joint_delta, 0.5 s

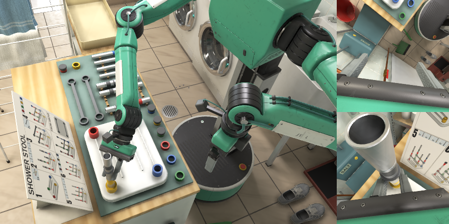R joints 78 1 -104 61 -131 35 -128, 767 153 982, 59 40 -70, 56 -83 -1, 25. L joints 101 67 -87 110 99 -100 -31, 524 372 1231, 0 -1 -100, -96 -26 1, 110. Torso joints 777. Base. Camera 921 592 1906, -41 -48 -78, -82 56 8

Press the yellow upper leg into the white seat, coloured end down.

R474485490462489479497475 L499497499495499501497500 B500500500
